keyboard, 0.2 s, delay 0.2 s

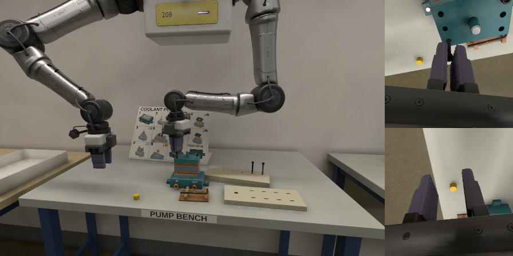R -304 250 641, 0 100 0, 4 0 100, 34. L -60 223 723, 1 100 1, 84 -1 -55, 9. Base. Camera 1240, 0 21 98, 100 1 0

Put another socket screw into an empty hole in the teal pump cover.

L> f9 w1 x9
